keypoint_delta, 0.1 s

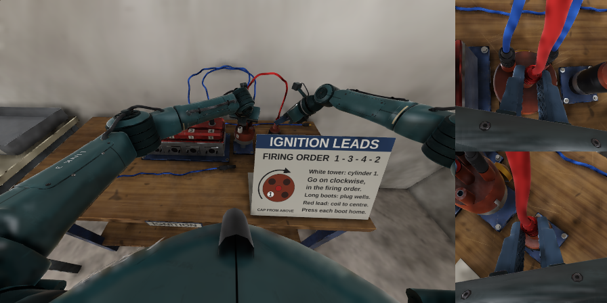R 227 394 559, -47 77 43, 67 -1 74, 16. L 81 390 561, 18 76 62, 96 2 -29, 16. Base. Head 2 47. Camera 571, 0 73 69, 100 0 0

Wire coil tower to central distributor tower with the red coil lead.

R500500499490500489510500511 L500501500514500496486500504 B500500500
